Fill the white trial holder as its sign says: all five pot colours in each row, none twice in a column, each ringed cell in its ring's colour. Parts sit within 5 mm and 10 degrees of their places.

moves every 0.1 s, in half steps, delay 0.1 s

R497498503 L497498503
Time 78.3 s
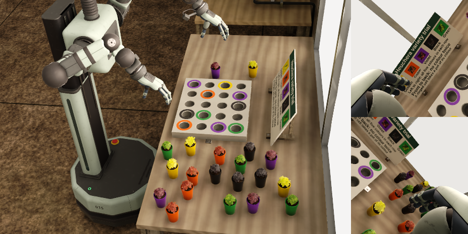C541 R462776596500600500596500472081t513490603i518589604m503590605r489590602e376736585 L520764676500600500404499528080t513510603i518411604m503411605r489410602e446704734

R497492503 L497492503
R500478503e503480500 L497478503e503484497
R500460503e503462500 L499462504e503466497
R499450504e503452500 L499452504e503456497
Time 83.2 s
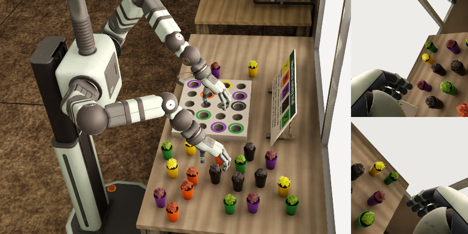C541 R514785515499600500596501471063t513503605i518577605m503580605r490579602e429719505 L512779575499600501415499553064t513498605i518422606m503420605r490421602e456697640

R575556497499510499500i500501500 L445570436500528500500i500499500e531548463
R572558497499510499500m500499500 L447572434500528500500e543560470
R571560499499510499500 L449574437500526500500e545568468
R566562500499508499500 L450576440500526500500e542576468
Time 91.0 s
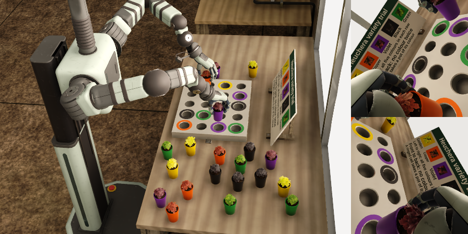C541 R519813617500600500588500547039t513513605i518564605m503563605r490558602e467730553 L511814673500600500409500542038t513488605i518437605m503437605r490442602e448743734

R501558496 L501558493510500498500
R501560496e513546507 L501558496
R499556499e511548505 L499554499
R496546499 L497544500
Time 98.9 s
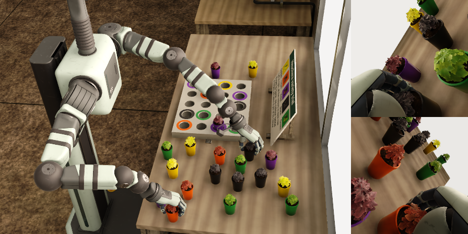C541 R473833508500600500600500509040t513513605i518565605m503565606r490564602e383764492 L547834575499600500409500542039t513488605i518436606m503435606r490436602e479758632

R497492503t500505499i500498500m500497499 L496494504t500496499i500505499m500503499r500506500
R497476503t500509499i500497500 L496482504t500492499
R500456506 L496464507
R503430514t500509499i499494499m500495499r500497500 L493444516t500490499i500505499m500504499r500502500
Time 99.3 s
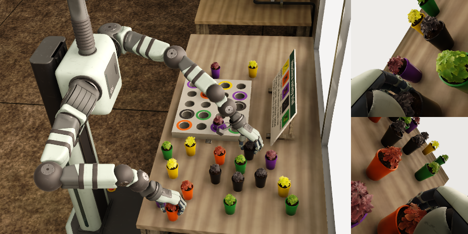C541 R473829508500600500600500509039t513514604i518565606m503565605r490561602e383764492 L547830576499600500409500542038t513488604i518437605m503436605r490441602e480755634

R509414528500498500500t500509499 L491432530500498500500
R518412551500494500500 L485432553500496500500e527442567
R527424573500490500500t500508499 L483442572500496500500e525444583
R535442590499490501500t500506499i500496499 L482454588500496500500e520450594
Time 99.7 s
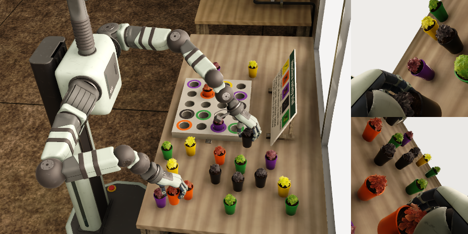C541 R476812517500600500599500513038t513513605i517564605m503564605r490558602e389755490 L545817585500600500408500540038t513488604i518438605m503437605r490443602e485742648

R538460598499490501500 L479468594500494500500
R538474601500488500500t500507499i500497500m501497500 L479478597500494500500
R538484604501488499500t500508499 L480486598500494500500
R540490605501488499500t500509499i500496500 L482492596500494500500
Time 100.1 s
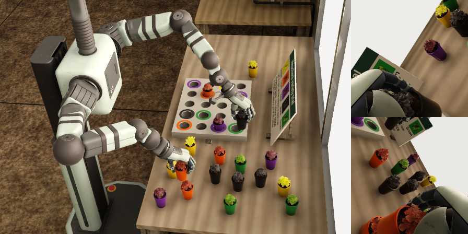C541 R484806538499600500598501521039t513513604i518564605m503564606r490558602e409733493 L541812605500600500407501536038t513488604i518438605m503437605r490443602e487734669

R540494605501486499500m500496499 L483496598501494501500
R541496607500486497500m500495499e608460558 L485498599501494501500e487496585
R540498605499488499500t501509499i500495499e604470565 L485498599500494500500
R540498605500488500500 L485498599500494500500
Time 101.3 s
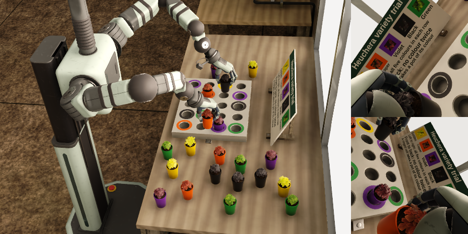C541 R510806604500600500588500547039t513513605i517564605m503563606r490558602e460720540 L529812665500600500403500523038t514488605i518437606m503437605r490443602e464735720

R537502603501488499500 L458498587500494500500
R538506601500488500500 L453500583500494500500
R537512594500488500500 L452502576501494501500
R532518582501490499500t500508499i500496499 L457504564501496501500t499491499
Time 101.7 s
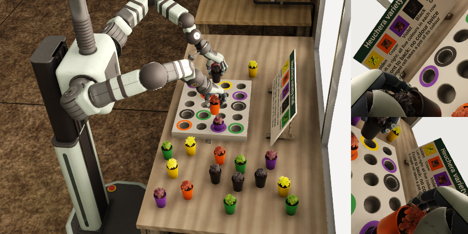C541 R518808625499600499584501554039t513513604i517564605m503563606r490558602e466725560 L519812683500600500402500519038t514488605i517437606m503437605r490443602e448741733

R525524563501492499500t500509499 L464504549500496500500
R515526539i500495499m501496499 L475504532
R506522517501498499500 L482504519
R500512503 L490502507
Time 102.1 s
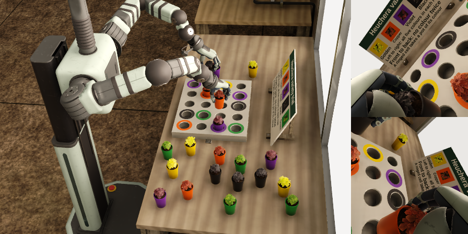C541 R522813636500600500582500558038t513513604i518564605m503563606r490558602e468731569 L514814691500600499402500517038t513488605i517438606m503437605r490443602e439748738

hold
hold
hold
hold
R499498496 L499498496
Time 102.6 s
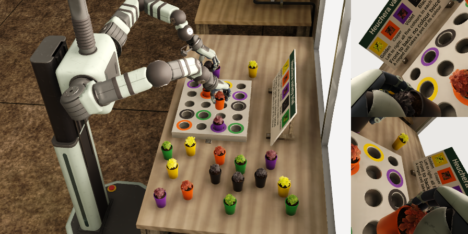C541 R522814636500600500582500558038t513513604i518564605m503563606r490558602e468731569 L514814691500600500402500517038t513488605i517438606m503437605r490443602e438749738

R497498494
hold
L497496497
hold
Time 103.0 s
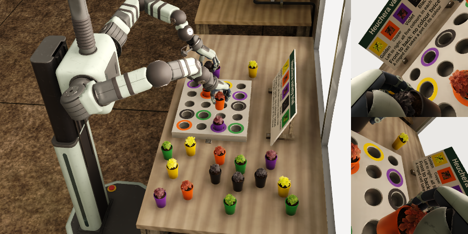C541 R522814635500600500582500558038t513513604i518564605m503563606r490558602e468731569 L514814691500600500402500517038t513488605i517438606m503437605r490443602e439748738

hold
R499512499e506518503 L499512496
R501534499e509534503 L500532494
R503552497 L500550494
R501562496 L501558496
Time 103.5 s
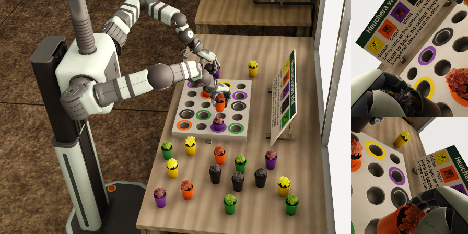C541 R523820635500600500582500557038t513513604i518564605m503563606r490558602e469736569 L514820690500600500402500517038t513488605i517438606m503437605r490443602e440748738

R499556499 L499554499
R496548499 L496546499
R496534499 L496532499
R497524497 L497520497
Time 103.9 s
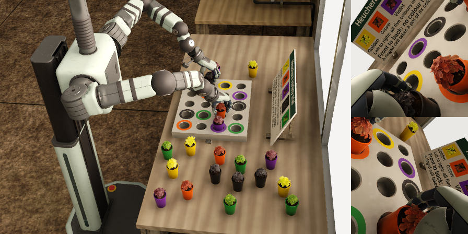C541 R523831635500600500582500558038t513513604i518564605m503563606r490558602e470743571 L514830690500600500402500517038t513488605i517438606m503437605r490443602e443749736

R499510499 L499508499e507504498
Le503506500
hold
L499498499
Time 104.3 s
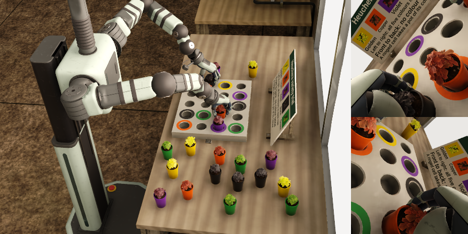C541 R523832635500600500582500558038t513513604i518564605m503563605r490558602e470744571 L514832690500600500402500517038t513488605i517438606m503437605r490443602e444750736

R497502497i500496500m500496499 Li500505499m501503500
Rt500504500i500498500m500498500 L499500499t500496500i500502500m500501500
R497504497t500499500i500501500m500501500 Lt500501500i500499500m499500500
Rr500501500 Lm500500499r500499500
Ri500501500m500501500 L497500497t500501500i500499500m500499500
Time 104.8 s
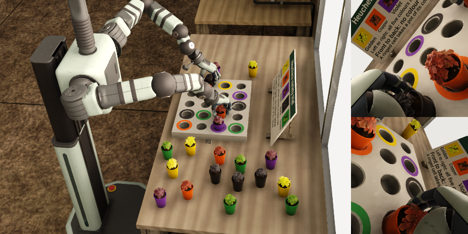C541 R523832635500600500582500557041t513511604i518565605m503564605r490558602e470745571 L514832690500600500402500517040t513489605i518436606m502436605r490443602e444749736

Rt500499500i500501500m500501500r500502500 Li500499500m500499500r500498500
Rt500498500i500502500m500502500r500503500 Lt500502500i500498500m500498500r500497500
R497494497t500494500i500506500m500507500r500507500 L497494500t500505500i500494500m500494500r500493500
R497490497t500492500i500509500m500510500r500511500 L497490500t500507500i500490500m500491500r500489500
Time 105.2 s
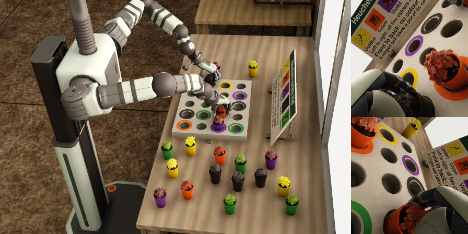C541 R523833635500600500582500558046t513509604i518567605m503567606r490562602e470745571 L514832690500600500402500517045t513491605i518434606m503433605r490439603e444750736

R497480497t500490500i500511500m500511500r500513500 L499484499t500509500i500488500m501490500r500487500
R497466497t500494500r500513500 L499478499i500491499m501492500r500487500
R495446482500502500500 L497468503t500503500r500491499
R491432461500504500500 L499458510
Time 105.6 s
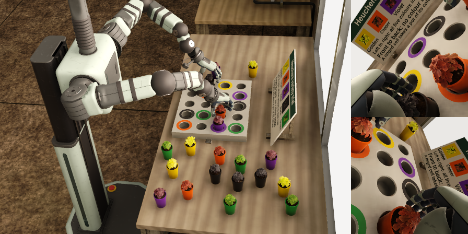C541 R522826634500600500582500557065t513500605i518578605m503578606r490577603e470740569 L515828690500600500402500517065t513500605i518422605m504423605r489423602e442749737

R489434431500508500500 L506452523500496500500r500498500
R484448410500510500500e487456421 L518454536500494500500
R486466394500512500500 L532464545501492501500
R487478390500512500500 L547472546501492501500
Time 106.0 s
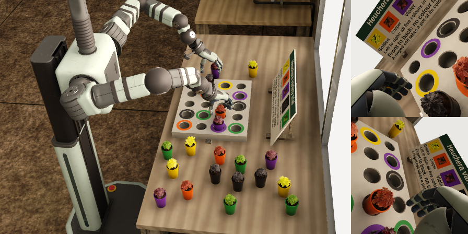C541 R520815617500600500586500551065t513500604i518578605m503578606r490578602e467729553 L518819697500600499401500514065t512500605i518421605m504422605r489421602e439749738

R491488388500514500500 L559478543500490500500
R494490388500514500500 L564484540501490499500
R498494387499512501500 L567490531501490499500
R501496387499512501500e468502427 L570492526500490500500e557480467
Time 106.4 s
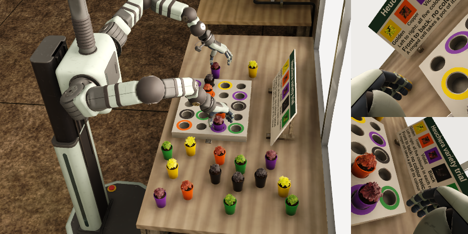C541 R520813594500600500590500543065t513500604i518578605m503578606r490578602e461725537 L532816706500600500400500507065t512500605i518421605m504422605r489421602e447744734

R507498387500512500500 L574494521500490500500
R512500387500514500500 L574496519501490499500
R518498389500514500500 L575496514500490497500
R521500389500512500500 L574498516501490499500
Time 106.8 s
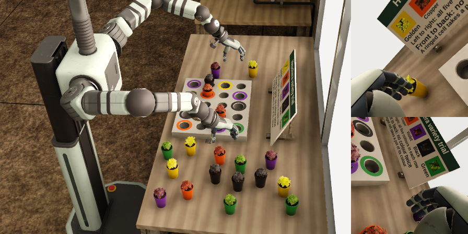C541 R523813571500600500594500534065t513500604i518578605m503578606r490578602e454726523 L548816710500600500400500500065t512500605i518421605m504422605r489421602e460741726

R525500391500512500500 L570500514501490499500
R527504392500512500500 L565500510500490500500
R527506403500512500500 L554500508500492500500
R523510416500510500500 L544500506501494499500
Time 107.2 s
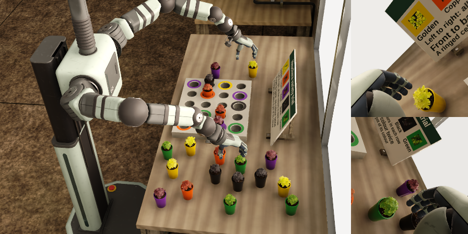C541 R529814549500600500597500526065t513500604i518578605m503578606r490578602e450729517 L562816713499600500400499493065t512500605i518421605m504422605r489421602e472742714

R517514439500508500500e501526490 L530504507
R509516462 L518506504
R504512482499502499500 L509504503499498499500
R498504493499502499500
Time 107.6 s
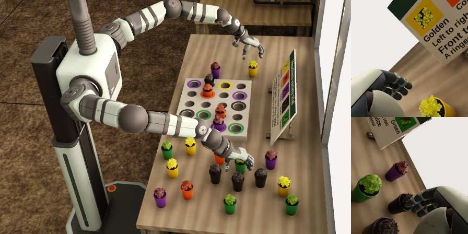C541 R532817540500600500597500523065t513500604i518578605m503578606r490578602e450733515 L567818714500600500400500491065t512500605i518421605m504422605r489421602e476745709

hold
hold
R497522500 L499520499
R499546501 L500546497
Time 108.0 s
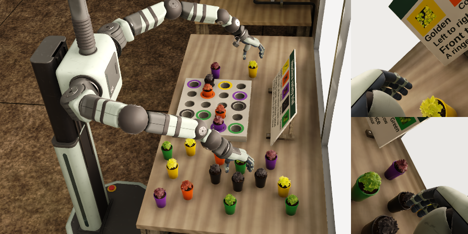C541 R532818540500600500598500522065t513500604i518578605m503578606r490579602e450733515 L567819714500600499400500491065t512500605i518421605m504422605r489421602e476746709

R499560501 L500560497
R500556500 L499556499
R497544500 L496542499501500499500
R496528499 L496528499
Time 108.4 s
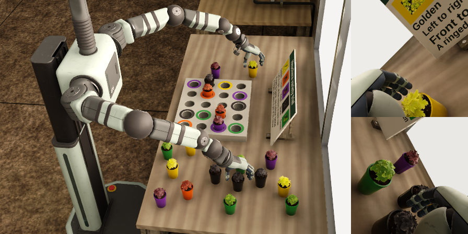C541 R532830540500600500598500522065t513500604i518578605m503578606r490579602e453740516 L568831714500600500400500491065t512500605i518421605m504422605r489421602e478753706

R496514499 L496512499
hold
L496498499
hold
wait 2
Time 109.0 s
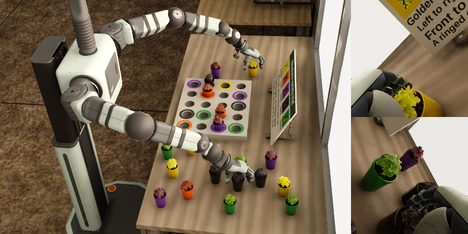C541 R532832540500600500598500522065t513500604i518578605m503578606r490579602e453741517 L568833714500600500400500491065t512500605i518421605m504422605r489421602e479754706

L496496499
hold
L496496499
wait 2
R496500499t500504500i500496500m500497500r500497500 L496500499t500498500i500505500m500503500r500503500
R497502497t500507500i500492500m500493500r500494500 Lt500494500i500508500m500507500r500506500
Rt500510500i500490500m500490500r500491500 L496500499t500491500i500511500m500510500r500509500
R497502500t500511500i500489500m500489500r500490500 L496500499t500489500i500511500m500511500r500510500
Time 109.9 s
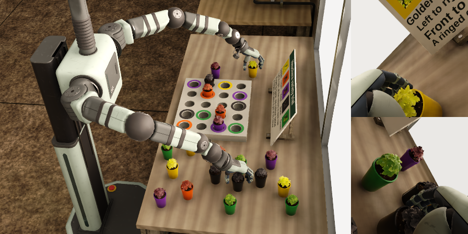C541 R532832540500600500598500522055t513505605i518573605m503573606r490574602e453742516 L568833714500600500400500491056t513496605i518427605m504427605r489426602e478754706

R497500500t500510500i500495500m500495500r500490500 Lt500490500i500506500m500505500r500511500
Rt500504500i500495500m500495500r500495500 Lt500492500i500505500m500505500r500505500
Rt500499500i500499500m500499500r500495500 Lt500502500i500501500m500501500r500505500
R497496500t500504499i499496499m500498499r500496500 L496496499t500498500i500503500m500502500r500504500
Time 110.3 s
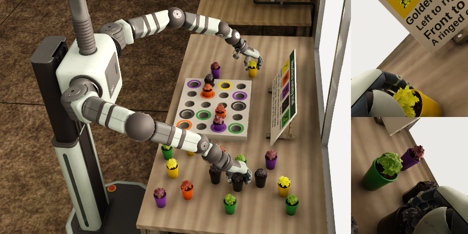C541 R532833540500600500598500522041t513512605i518566605m503565606r490564603e453742516 L567833714500600500400500491040t512487605i518435605m504434605r490436602e478755706

R497480500t500509499i499495499m500498499 L496490499t501493498i500505499m500502499
R497458503 L496482499t501491498
R492432514500496500500t501509499i500494500m500496500r500498500 L496472499t501490498i500506499m500504499r500502500
R482416533500492500500e484454496 L496464499t500491499r500502500
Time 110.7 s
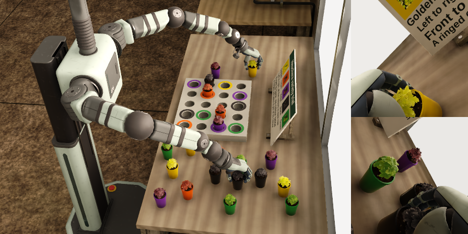C541 R532827540500600500598500522039t512513604i517565605m503565605r490560602e452737516 L567831714500600500400500491039t513487604i518436605m504435605r490440602e478752707

R471418558500488500500m500496499r500498500 L490456496500498500500
R462434580500482500500 L486450492
R456454597500478500500 L480448486500494500500e483468520
R454470603501478501500 L473450479500492500500e481468523
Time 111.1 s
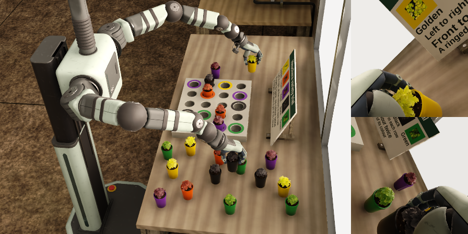C541 R526812553500600500595500532039t513513604i518565606m503564605r490558602e449727516 L566823713500600500401500490038t513487604i518436605m504436605r490442602e475745711

R452482604501478501500 L463456472500488500500e479470524
R452488607500476500500 L456464468501486501500
R451496605500476500500 L453472465500486500500
R451496605500476500500 L451478464499486501500
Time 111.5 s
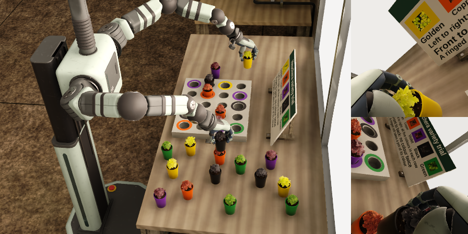C541 R516809575500600499588500548039t513513604i518565606m503564605r490558602e452723523 L559814707500600501402500481038t513487604i518436605m504436605r490442602e469739716

R451498605501476501500 L449488464499484501500
R451498608503476500500 L448492461500484500500
R451500605501476499500e531500552 L447494460500484500500
R451500605500476500500e531502557 L448496461501484501500
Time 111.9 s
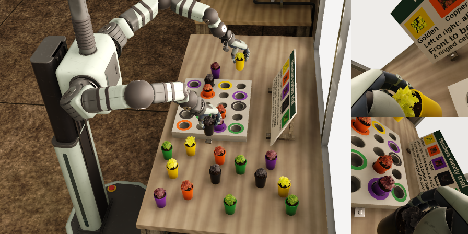C541 R506809598500600500579500562039t513513604i518565606m503564605r490558602e457721533 L548812700500600500405500470038t513487604i518436605m504436605r490442602e466737719

R451500605500476500500t499509499i500494499 L450498463500484500500
R451500605500476500500 L453500465500486500500
R451500605501476499500 L457500470500488500500
R452504604501476499500 L464500474500490500500
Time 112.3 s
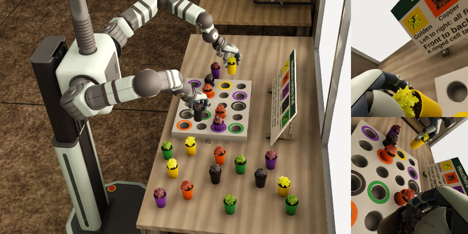C541 R496809620500600499567501575039t512513604i518564605m503564605r490558602e462720548 L539812692500600500408500460038t513487604i518436605m504436605r490442602e466735718

R458510593501480501500 L470502476500492500500
R462512577501482501500 L476502482501492501500
R474516553500488500500 L481504485
R484516531501492499500 L489504489500496500500
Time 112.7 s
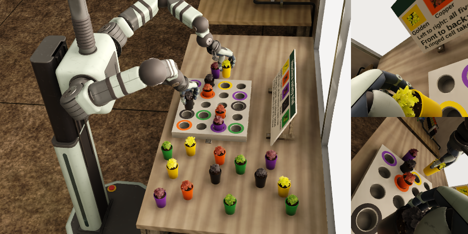C541 R487812638499600500555500584039t512513604i518564605m503564605r490558602e465722562 L533813689500600500411500454038t513487604i518436605m504436605r490442602e468734716

R490510513 L491502494
Rt502509499
hold
hold
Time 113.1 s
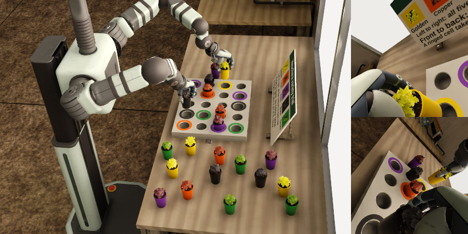C541 R486814641500600500553500585039t513513605i518564605m503564605r490558602e465724563 L532814688500600500412500453038t513487604i518436605m504436605r490442602e468734716

R497518500e509522503 L499518499e507518498
R496540501e513536507 L500540500
R496556501e514544511 L501556501
R499558499e514546511 L503558500
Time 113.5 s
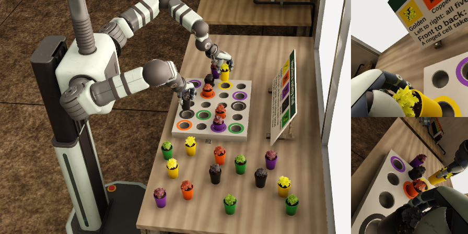C541 R486819642500600500553500585039t513513605i518564605m503564605r490558602e467729564 L532819688500600500412500453038t513487604i518436605m504436605r490442602e470739716

R497554497e511540511 L499554499
R497544497e509536508 L496544499
R496530499e506528506 L496530499
R496518499e504520504 L497518497
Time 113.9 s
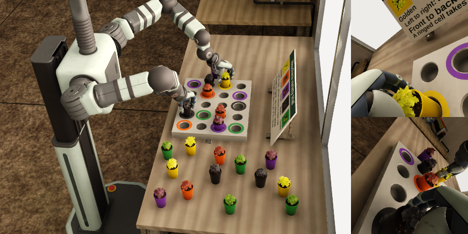C541 R486830641500600500553500585039t513513605i518564605m503564605r490558602e469736566 L533830688500600500412500453038t513487604i518436605m504436605r490442602e472743715

R499508499e503512503
Rt500510499m500498500
Lt502491500i499506500
L497500500
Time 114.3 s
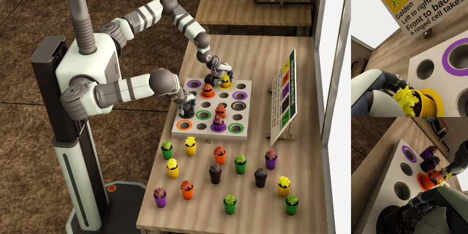C541 R486831642500600501553499585039t513513605i518564605m503564605r490558602e470737566 L533832688500600500412500453038t512487604i518436605m504436605r490442602e472743714

Rt500507499i500496499 Lt501493500i499504500m500503500
Rt500502500i500498500m500499500 L497502500t500498499i500501499m500501500
R497502497t500499500i500500501m500500499 Lt499500499i501500499m500499500
Ri500501500m500501500r500501500 Lt499500500i501499500r500499500
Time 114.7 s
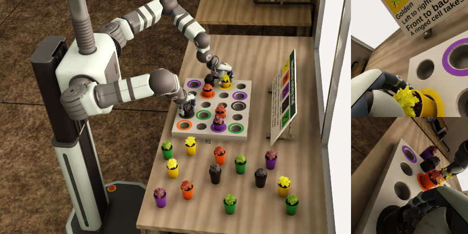C541 R486831642500600501553500585040t512512605i518565605m503565605r490558602e470737566 L533832688500600500412500453039t513488604i517436605m503436605r490442602e472744715

R497502497t501499500m500501500r500502500 L497502497t500501500i500499500m500498500r500498500
Rt501499500i500501499m500501500 L497500497i500498500
Rt500497500i500503500m500503500r500504500 Lt500503500i500497500m500497500r500496500
R497494500t500494500i500506500m500507500r500508500 L497492500t500506500i500493500m500493500r500492500
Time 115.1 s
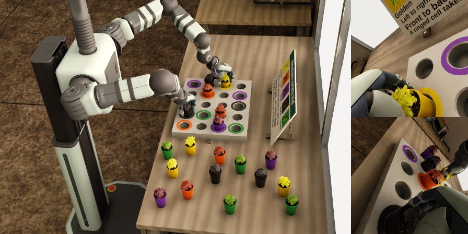C541 R486832641500600500553500585043t513511605i518566605m503566605r490560602e470738566 L533833688500600500412500453043t513489604i518434605m503434605r490440602e472744714

R497488500t500491500i500509500m500509500r500514500 L497486500t500508500i500490500m500490500r500488500
R499476499t500491500i500509500m501510500r500516500 L497474497t500508500i500490500m500490500r500487500
R500464494 L498460490500502500500m500494500r500489500
R510448481500504500500 L498446465500510500500
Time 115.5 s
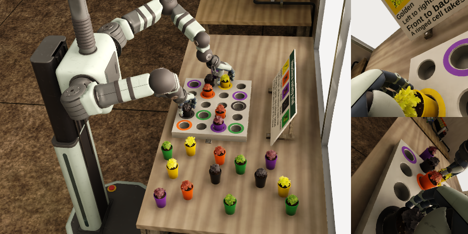C541 R486829641500600500553500585062t512502605i518576605m503577605r490576603e469734565 L533829688500600500412500453062t512498604i518423605m503423605r489426603e471741715

R518438464500506500500m500501500 L499440435500518500500
R523440439500510500500 L500448408500526500500
R523452416500514500500 L501462392500530500500
R520468402500518500500e477476420 L500476383500532500500e532488444
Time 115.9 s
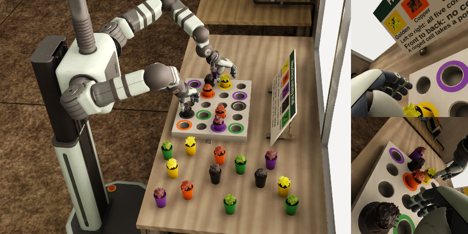C541 R490817632500600500558500582066t512500605i518578605m504578605r490579603e465725555 L533819674500600500406500467065t512500604i518422605m503422605r489422603e475735708

R513478398500518500500e476486416 L500486383500534500500e532496442
R505488397500518500500 L500492383500534500500e530498440
R503492397500518500500 L501494384500534500500e529498436
R498496395500518500500 L500498385500534500500e527502432
